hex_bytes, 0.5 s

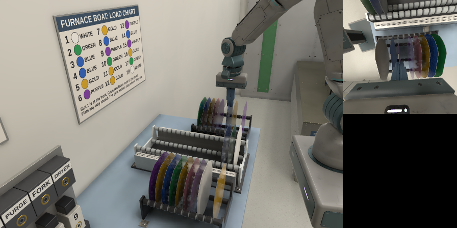R 215 417 921, 0 100 0, -92 1 38, 0. Base. Camera 572, -2 44 90, 100 5 0

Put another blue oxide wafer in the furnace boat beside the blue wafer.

A177FE31D800800800FFF800800800
